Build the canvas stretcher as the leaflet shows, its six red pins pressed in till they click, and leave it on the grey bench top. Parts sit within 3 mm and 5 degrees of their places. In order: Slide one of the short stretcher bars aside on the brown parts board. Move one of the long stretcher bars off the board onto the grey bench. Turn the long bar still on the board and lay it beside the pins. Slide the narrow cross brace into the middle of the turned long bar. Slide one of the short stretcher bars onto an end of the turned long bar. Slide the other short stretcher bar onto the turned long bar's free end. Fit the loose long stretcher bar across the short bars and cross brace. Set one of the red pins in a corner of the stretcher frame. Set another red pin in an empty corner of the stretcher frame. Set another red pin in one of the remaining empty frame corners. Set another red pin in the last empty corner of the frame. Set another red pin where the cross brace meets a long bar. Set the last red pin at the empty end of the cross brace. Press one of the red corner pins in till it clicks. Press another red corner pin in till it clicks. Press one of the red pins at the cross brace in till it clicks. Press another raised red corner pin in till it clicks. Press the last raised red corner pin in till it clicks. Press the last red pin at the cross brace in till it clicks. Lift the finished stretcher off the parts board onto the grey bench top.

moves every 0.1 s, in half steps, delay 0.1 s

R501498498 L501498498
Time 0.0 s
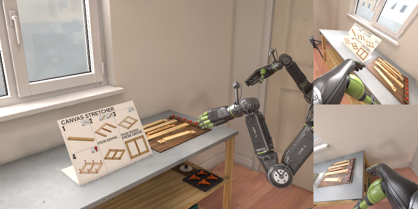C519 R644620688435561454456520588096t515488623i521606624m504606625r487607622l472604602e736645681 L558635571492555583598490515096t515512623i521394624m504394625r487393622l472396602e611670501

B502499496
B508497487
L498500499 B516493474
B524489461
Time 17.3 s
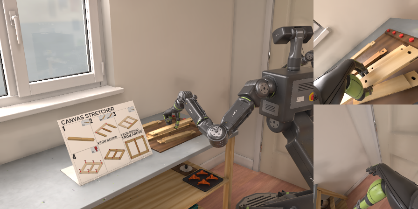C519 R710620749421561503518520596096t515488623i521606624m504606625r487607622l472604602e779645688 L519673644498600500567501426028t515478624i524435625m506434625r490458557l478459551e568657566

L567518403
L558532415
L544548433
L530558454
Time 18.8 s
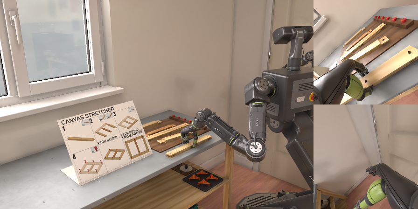C519 R710620748420561503518520596096t515488623i521606624m504606625r487607622l472604602e779645688 L539689617499600499567500426028t515478624i524435625m506435625r490457556l478459551e605668550

L499502504
hold
L497502503
hold
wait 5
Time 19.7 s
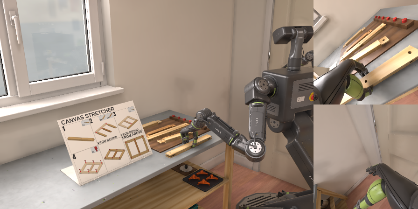C519 R711620748420561503518520596096t515488623i521606624m504606625r487607622l472604602e779645688 L538689617499600499567500426028t515478624i524435625m506435625r490457556l478459551e604668551

Lt501485497i499507498m500507498
Lt501500500i500501500m500501500
Lt500502500i500498500m500498500
Lt500503500i500496500m500496500
Lt500505500i500490500m500489500r500501502l500501502
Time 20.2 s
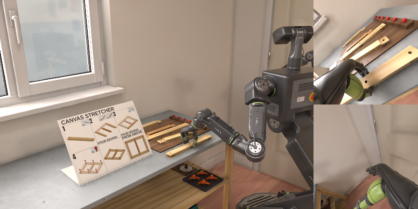C519 R711620748420561503518520596096t515488623i521606624m504606625r487607622l472604602e779645688 L538689617499600499567500426033t515482624i524434625m506433625r490457556l478459551e604668551

Lt500505500i500489500m500489500r500500504l501503503
Li500493500m500493500r500501505l500502505
Li500496500r500501503l500501503
L499496502t501500500m501501500r500503504l500500502
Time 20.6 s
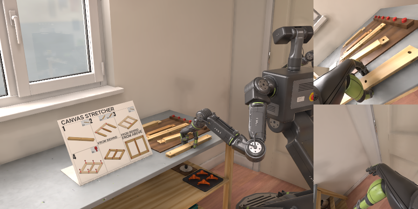C519 R711620748420561503518520596096t515488623i521606624m504606625r487607622l472604602e779645688 L538690617499600499567500426047t515486624i524424625m506423625r490458560l478461555e604668551

L499486502t500499500r500502504l501500502
L495470507t500494500i500501500r500501504l501500504
L490452515t501487499i500505500m500504499r500499501l501499501
L480446535t500495500i500502500m500502500r500500501l500500502
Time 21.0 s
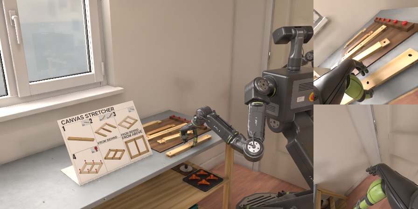C519 R711620748420561503518520596096t515488623i521606624m504606625r487607622l472604602e779645688 L538685618499600499567500426044t515483624i524423625m507424625r490460565l479461558e602667551

L468452561500502500500t500502500i500499500m500499500r500500501
L455466584m500497501
L447480600500502500500i500499500
L445490605500504500500
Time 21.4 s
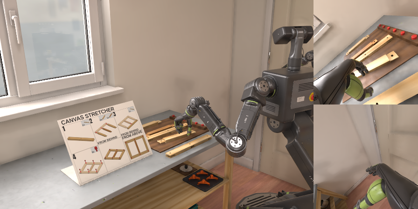C519 R710620748420561503518520596096t515488623i521606624m504606625r487607622l472604602e779645688 L530676632499600499566500425043t515482624i524424625m507424625r490460566l479461559e585664557

L444498607
L447504602502502501500
L453510591502502501500
L462512571
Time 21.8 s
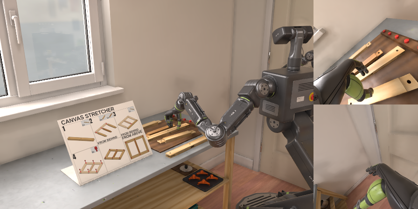C519 R710620749421561503518520596096t515488623i521606624m504606625r487607622l472604602e779645688 L517677656500600499565499424044t515483624i524424625m507423625r490460566l479461559e562656574

L475512548502502501500
L488508527
L496504511
hold
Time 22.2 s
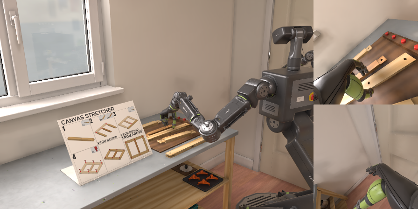C519 R710620749421561503518520596096t515488623i521606624m504606625r487607622l472604602e779645688 L513678663500600499564500423044t515483624i524424625m507423625r490460566l479461559e558655579

hold
hold
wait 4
L503498499
hold
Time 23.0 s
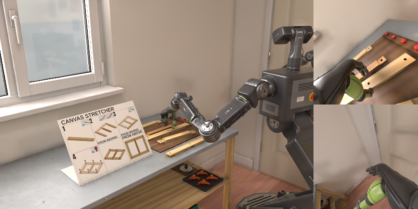C519 R710620749421561503518520596096t515488623i521606624m504606625r487607622l472604602e779645688 L514679663499600500564500423044t515483624i524424625m507423625r490460566l479461559e559655579

L500498500
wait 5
L500504500t500499500m500501500
L500512500
L503522499
